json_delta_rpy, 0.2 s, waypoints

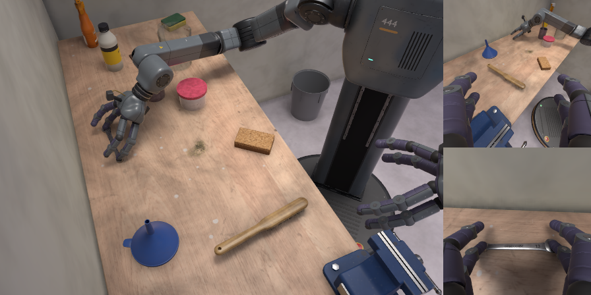R 532 -719 914, 62 -42 -67, -58 -81 -3, 126, tips 22 -73 176, 22 72 176, -22 75 175, -22 -74 176. L 531 37 1145, -1 -82 -58, -100 0 2, 151, tips 22 88 176, 22 -88 176, -22 -88 176, -22 88 176. Camera 1034 -62 1747, -57 -29 -77, -44 90 -2

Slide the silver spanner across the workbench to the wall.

{"right": {"position": {"x": -7.8, "y": -41.4, "z": -5.0}, "rotation": {"roll": -0.9, "pitch": -0.5, "yaw": -6.5}, "thumb": {"thumb_x": 0.0, "thumb_y": 0.1, "thumb_z": 0.0}, "index": {"index_x": 0.0, "index_y": 0.3, "index_z": -0.1}, "middle": {"middle_x": 0.0, "middle_y": -4.0, "middle_z": 1.0}, "ring": {"ring_x": 0.0, "ring_y": 6.9, "ring_z": 1.4}}, "left": {"position": {"x": 0.7, "y": -0.8, "z": -0.2}, "rotation": {"roll": 0.0, "pitch": 0.1, "yaw": 0.0}}}
